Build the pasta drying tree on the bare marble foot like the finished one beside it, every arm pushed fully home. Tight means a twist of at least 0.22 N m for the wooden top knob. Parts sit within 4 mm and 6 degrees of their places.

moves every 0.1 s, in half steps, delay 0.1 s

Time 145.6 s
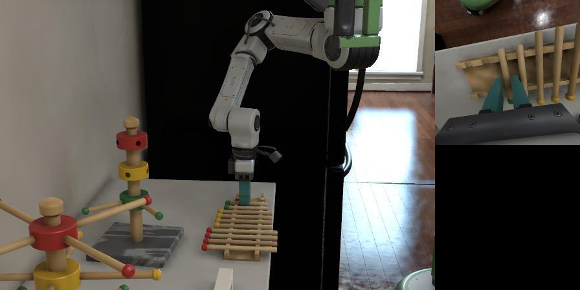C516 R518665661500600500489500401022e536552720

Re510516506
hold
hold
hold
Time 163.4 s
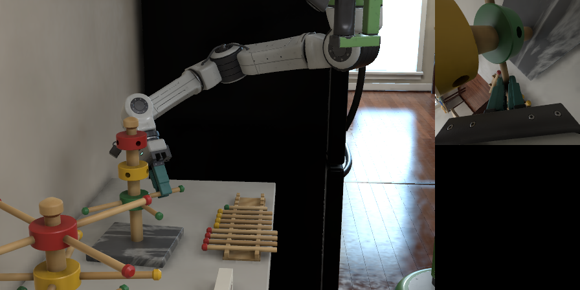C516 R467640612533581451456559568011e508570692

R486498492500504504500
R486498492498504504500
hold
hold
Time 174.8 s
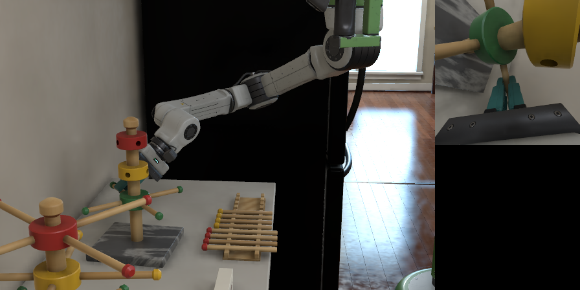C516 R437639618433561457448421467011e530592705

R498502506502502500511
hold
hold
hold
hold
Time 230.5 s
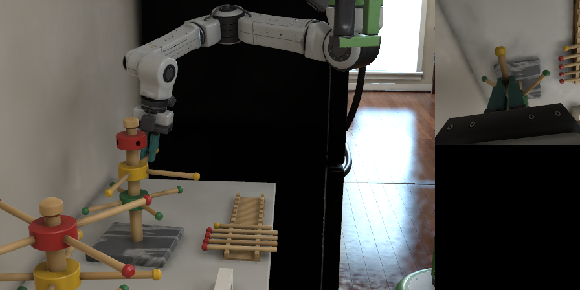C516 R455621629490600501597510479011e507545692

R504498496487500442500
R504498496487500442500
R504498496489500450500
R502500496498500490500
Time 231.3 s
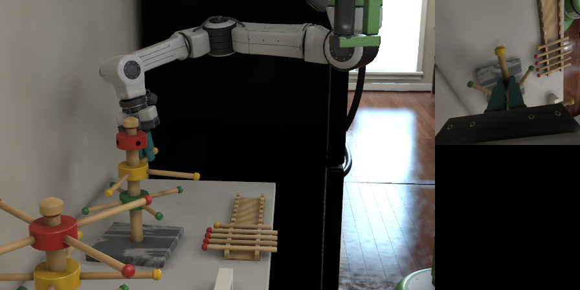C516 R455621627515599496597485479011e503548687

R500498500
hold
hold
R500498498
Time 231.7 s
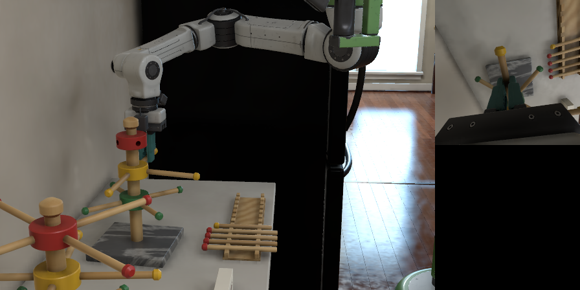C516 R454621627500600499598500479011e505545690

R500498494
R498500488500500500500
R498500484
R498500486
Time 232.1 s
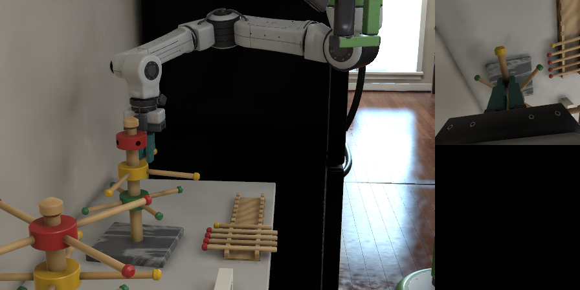C516 R454621625500600500598500479011e505545689

R498498490500500500500
R498498490
hold
R498500498500500500500
R498500504
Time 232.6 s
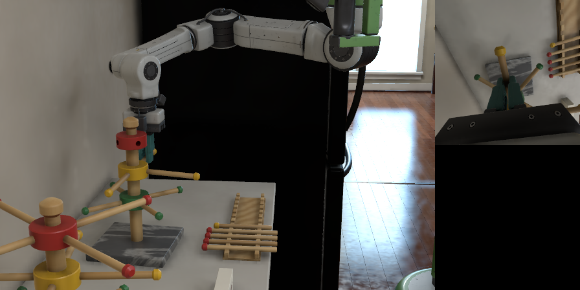C516 R454621625500600501598500479011e504545688

R498500506502502500500
hold
hold
hold
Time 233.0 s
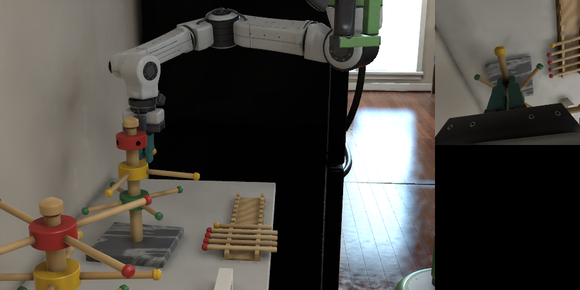C516 R454621625501600501598500479011e504544687

hold
R500500502500500500511
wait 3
R500500502
hold
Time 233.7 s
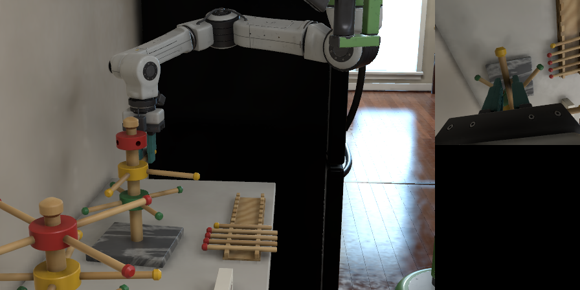C516 R454621626501600501598500479022e504545688

R500496500
R500488500
R500474500
R502462500
R508460498500496502500
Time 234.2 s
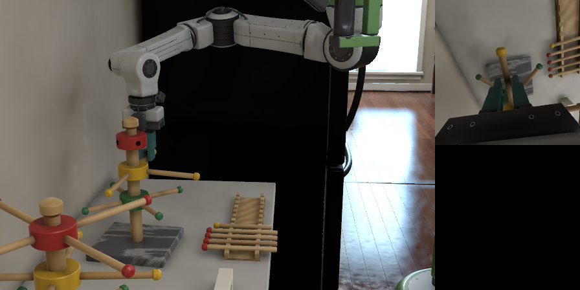C516 R454618626501600501598500479022e504542688

R520468496502492502500
R536486493504484502500
R550506491506474502500
R564526493508458502500
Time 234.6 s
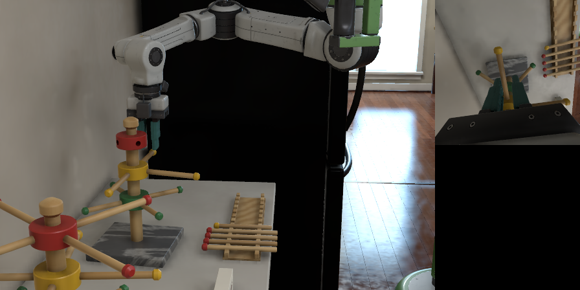C516 R458613625499600502599501485022e506538689

R578542493510444502500
R586554495512430504500
R584558497512420506500
R582560497512414506500
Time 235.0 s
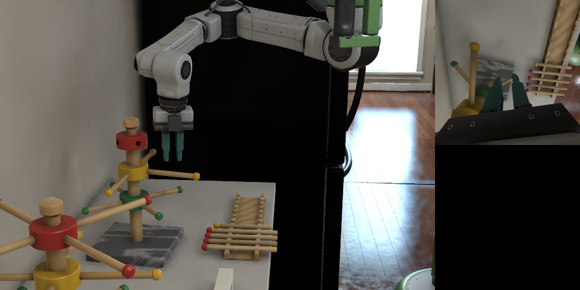C516 R476623623493599509595503532022e507539692

R580562495512412508500
R582564491510412508500
R582564491508412508500
R586564491506420504500
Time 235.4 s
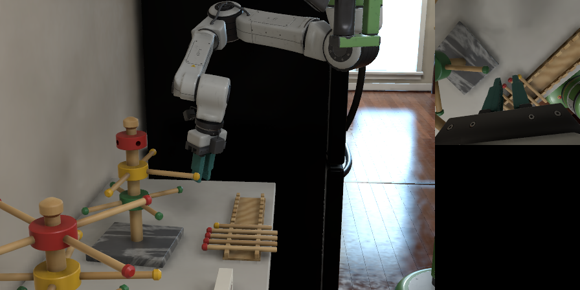C516 R493636622481598509556503583022e506542690

R592566489504432500500
R586564491504450496500
R568558499502472496500
R546546503502490498500
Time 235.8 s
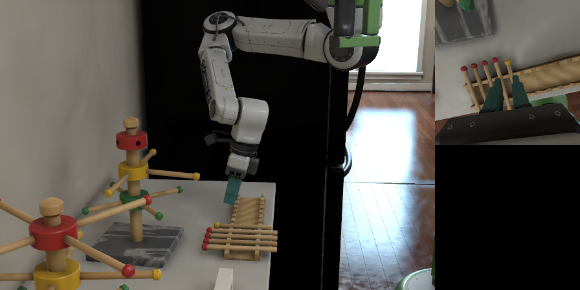C516 R509649620478598503516501599022e503549687

R526530504
R512514502500500500500
hold
hold
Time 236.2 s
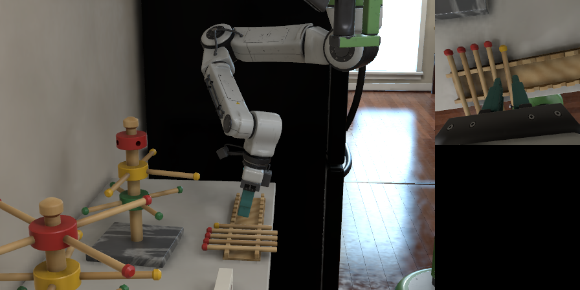C516 R516656621479598502511500599022e503556686

hold
R500500500
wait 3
R500504500
R498510500
R494524500
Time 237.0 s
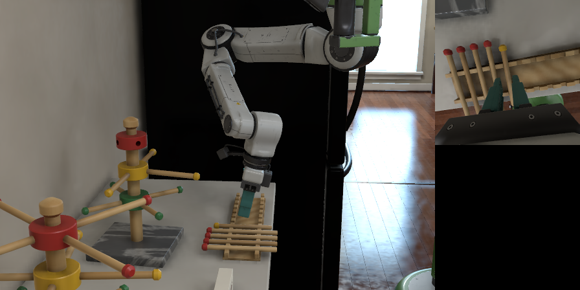C516 R516656621479598502511500599022e503557686

R492534502
R492540502
R492536500500498500478e498520492
R496526500
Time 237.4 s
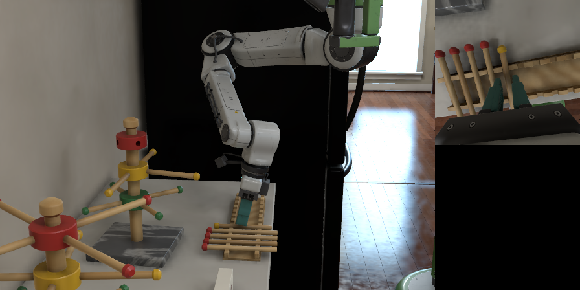C516 R514663621479598502511500599022e503561686

R498514500500500500500
R500506500
hold
R500500500
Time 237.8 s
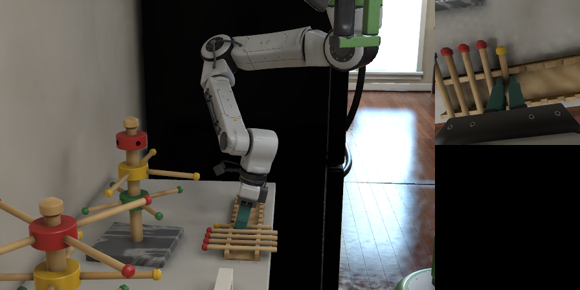C516 R513667621479598502511500599012e503563685

hold
hold
R502492500
R504482500
R508464500
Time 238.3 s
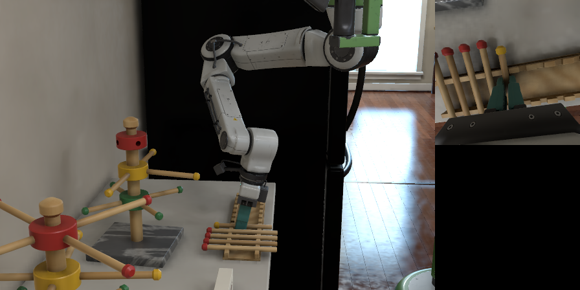C516 R514666621479598502511500599011e503563685

R510450498
R508442498
R502442500e498450504
R486440500500502498500e502442504
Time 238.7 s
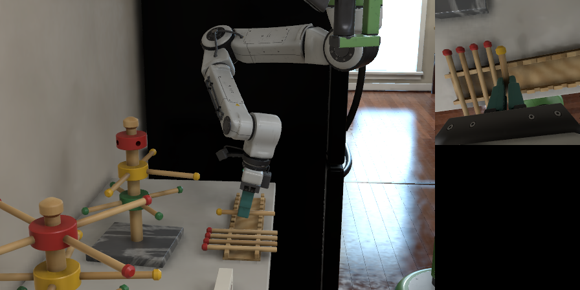C516 R515655621479598502511500599011e503557686

R468438499500504498500e506434510
R444432497498506498500
R424426497496506500500
R412420497492504500500
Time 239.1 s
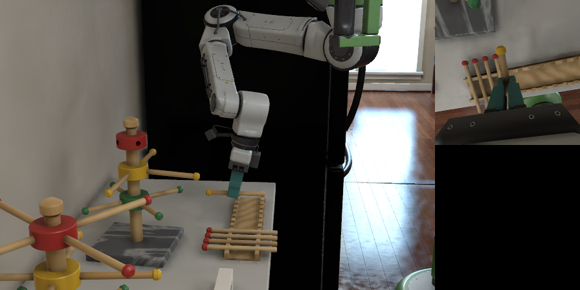C516 R507641620480598502514501599011e504543688

R406418497490504502500
R404416498482500508500
R408418497472496512500
R412424499464494515500
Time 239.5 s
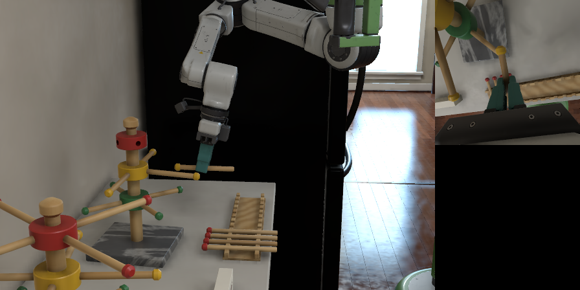C516 R485621620476596489514514598011e515529698

R410434499460494513500
R402450500460498509500
R392464502462500505500
R384480502464500503500
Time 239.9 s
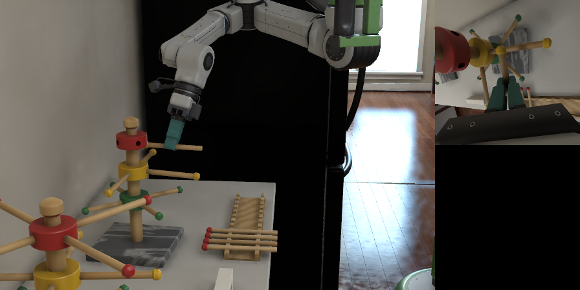C516 R467611620471589466511539592011e522534708

R378492502464502501500
R376506500464502503500
R380514496464504505500
R394520488468506504500
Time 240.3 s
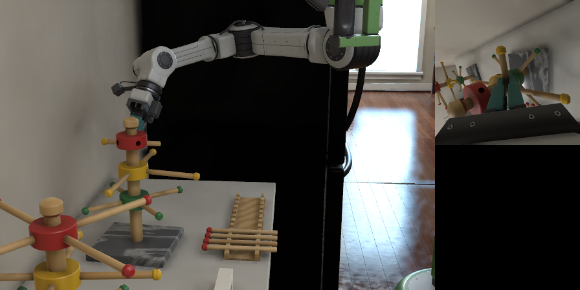C516 R437610620469575441511564576011e519561707

R410524479472508504500
R430528469476506504500
R447530461482506504500
R465532455488504502500
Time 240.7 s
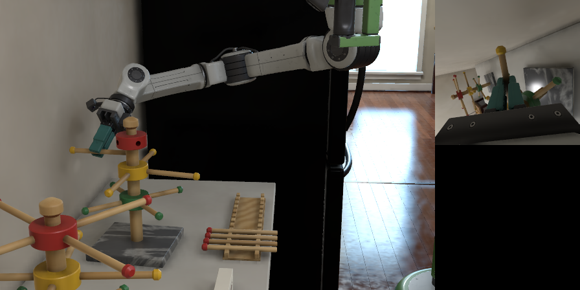C516 R422614616465563431512576564011e515574699

R479532452494502500500
R491524464
R498514478
hold
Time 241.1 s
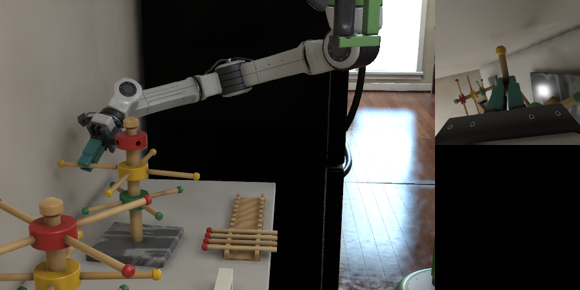C516 R418620608463560429513579561011e511581691

hold
hold
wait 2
R504500498498500500500
R506500496
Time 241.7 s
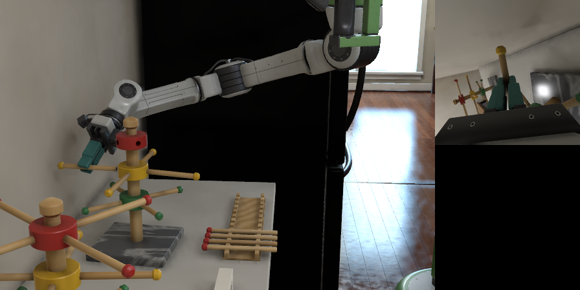C516 R418620607463561429513579561011e511581691

R510500496
R512500496
R512500498
R510502496496498500500
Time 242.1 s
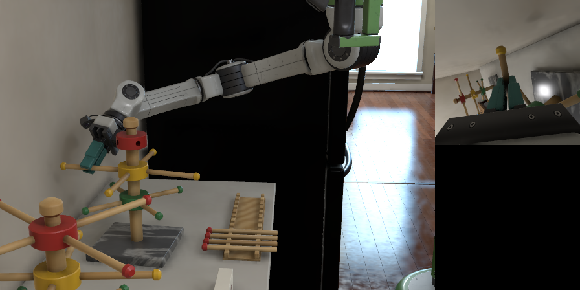C516 R420620607462560429513579560011e512581692

R512502492478494504500
R514500490456494509500
R516500492444496511500
R516500492450496511500
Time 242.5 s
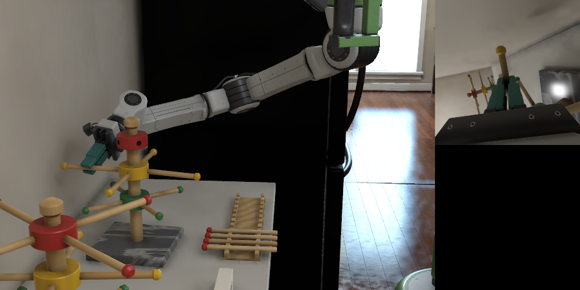C516 R420620606461542418509590542011e517592691

R514502492488496504500
R510502494530498494500
R512504494554498489500
R512504496556498487500
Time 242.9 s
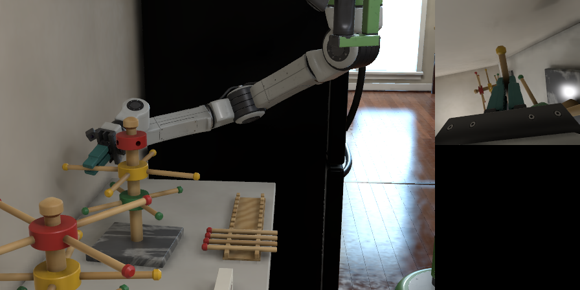C516 R421620606461546420509588547011e517592691

R510504496536498489500
R508502496514498494500
hold
hold
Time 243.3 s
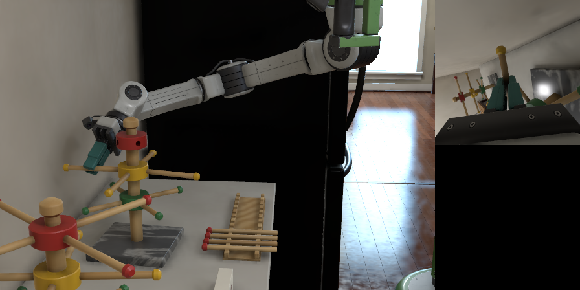C516 R422621606464560429513579560011e513581693

R510498492478498504500
R512496492454498509500
R512496492440498511500
R510496494448498511500
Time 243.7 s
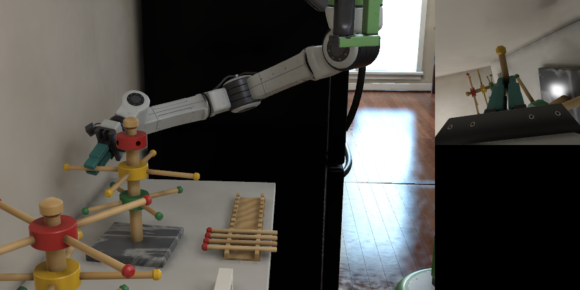C516 R422620606461537416508592537011e520599690

R510500494488498502500
R510502494530498494500
R512504494554498489500
R512504496558498485500
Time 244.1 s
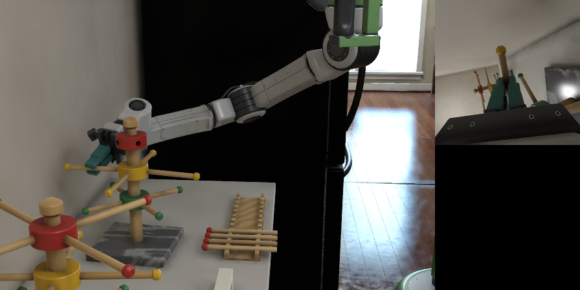C516 R423620606461547421509588547011e518592692

R514504496558498485500
R512502496552498487500
R512500496512498494500
R512498492468498503500
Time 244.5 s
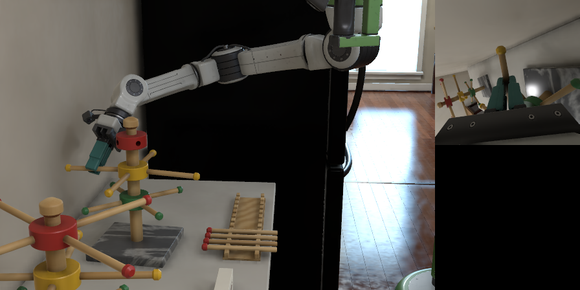C516 R423621606465572439514568572011e509571692

R512496492444498509500
R512494492440498511500
R512496492440498511500
R512496492448496511500
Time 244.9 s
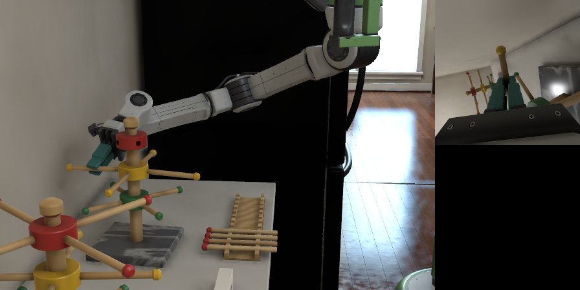C516 R424620605461537416508592537011e522599691

R512500492488496502500
R512502492530496494500
R514502494554496489500
R514504494558496485500
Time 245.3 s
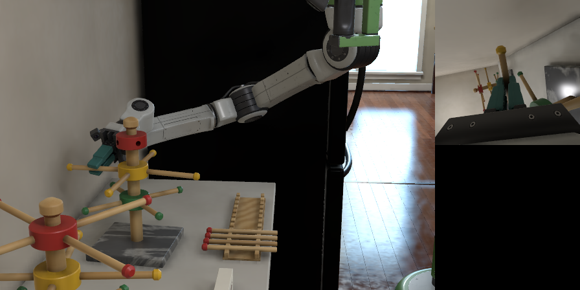C516 R424620606460542418508590542011e522599691

R516504494560496483500
R514504496552498485500
R514500494512498494500
R514498490468496503500
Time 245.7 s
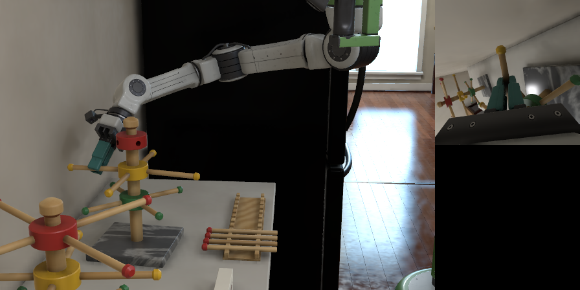C516 R425621606465571440514568572011e509570694

R514498490444496509500
R512496490440498511500
R512496490440496513500
R512498490448496513500
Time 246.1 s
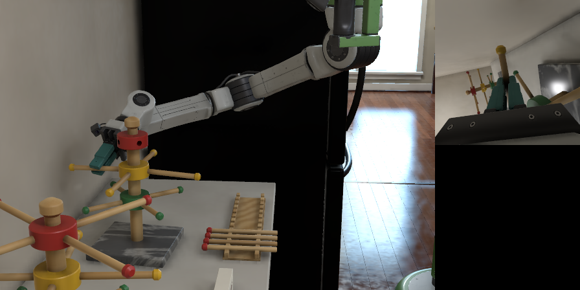C516 R426620605461537416508592537011e522599692

R512500492488496502500
R512504492532496494500
R514504492554496489500
R512504496554496487500
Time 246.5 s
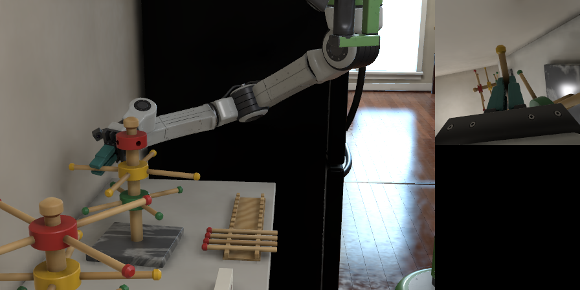C516 R426620605460546421509588547011e520592695

R504502500536498489500
R496500504514500496500
R494498504
R496498504
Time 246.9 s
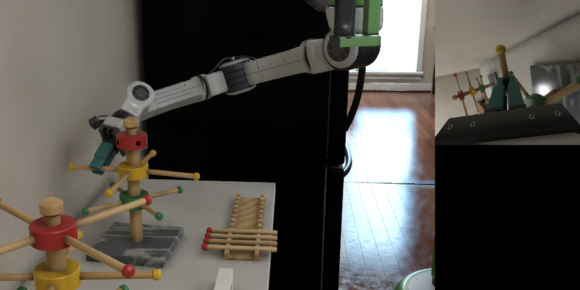C516 R426621605463559429512579560010e514580695

hold
hold
hold
R496498504500502500511
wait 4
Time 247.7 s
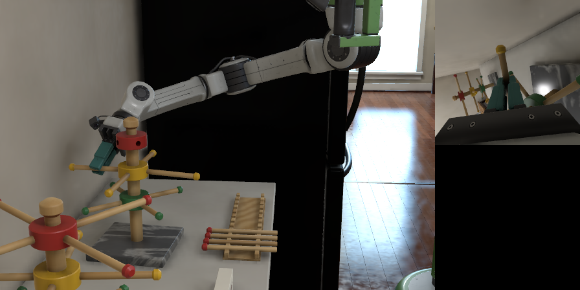C516 R425621606462559429513579560013e514580696

hold
R502496502
R504492508
R512482520
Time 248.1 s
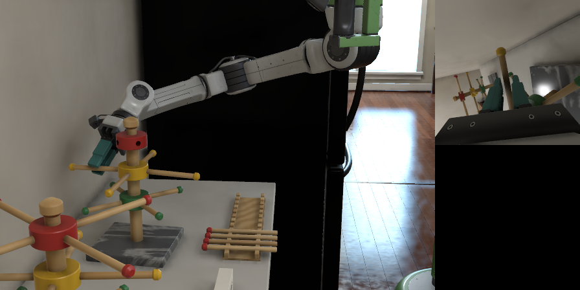C516 R425620607462560429513579560021e515579696

R523470536502498500500
R541460545504498498500e531474546
R559454547506496496500
R577458543512494494500
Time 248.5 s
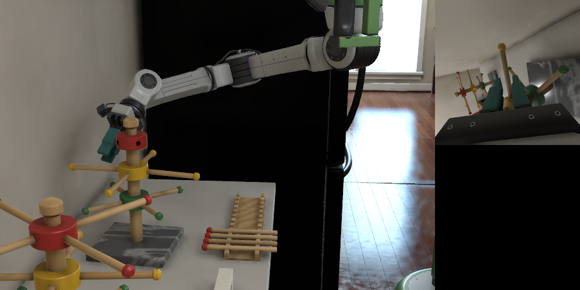C516 R433612615464562430513577562021e521574706

R591466535516492492500
R596482522520490490500
R596496512522488490500
R594516503524486490500
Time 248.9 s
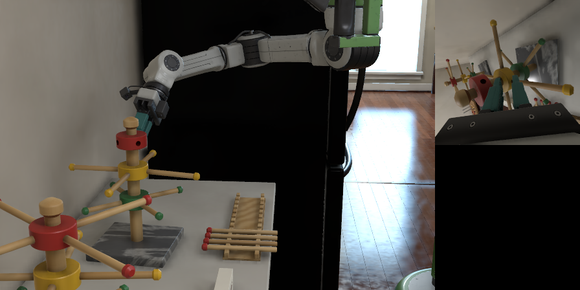C516 R450608621471571436513569571021e527563713

R592534493528486488500
R592556487532486488500
R596574483534486485500
R598588482538488483500
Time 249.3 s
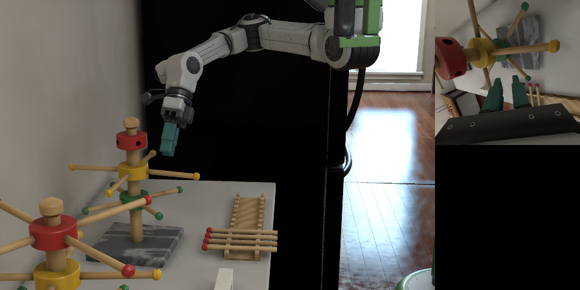C516 R470617619483585451511552585021e528551715

R594596485542492485500e435466439
R592594487544496485500e427476427
R590584487542500487500e425490415
R590572489538500491500e431500413
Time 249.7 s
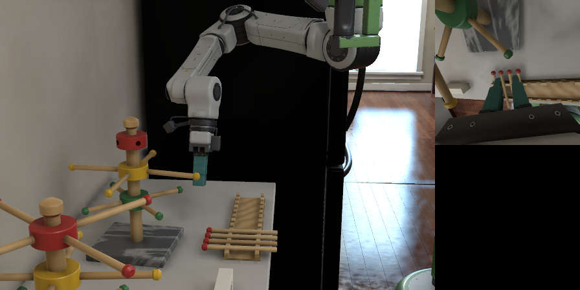C516 R490637616495597477511523597021e515544703

R592562491532500493500
R584554491524500494500
R566552491514500496500
R546544493508500498500
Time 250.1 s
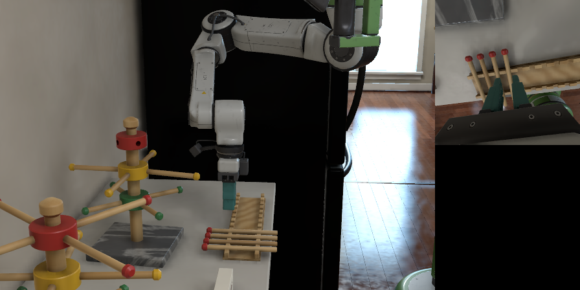C516 R508650614499600498511502599021e503546686

R526528496
R510514498
hold
hold
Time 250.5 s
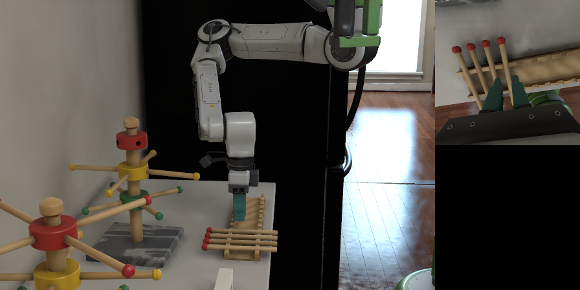C516 R513656613500600500511500599021e500553681

hold
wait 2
R502504500
R502512500
R500524500
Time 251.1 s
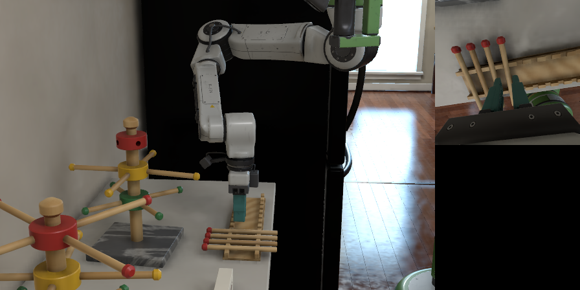C516 R513657613500600500511500599021e500554681

R500536500
R500540500
R500538500500498500479
R500526500
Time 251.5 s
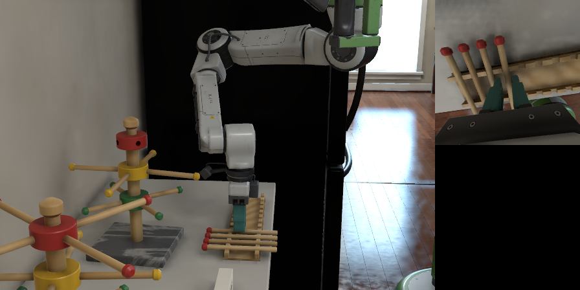C516 R513665613500600500511500599021e500560680

R500514500
R500506500
hold
hold
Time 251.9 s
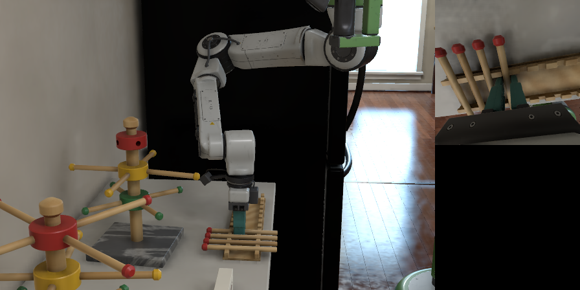C516 R513667613500600500510500599011e500561680

hold
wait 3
R502492500
R502482500
R500462500
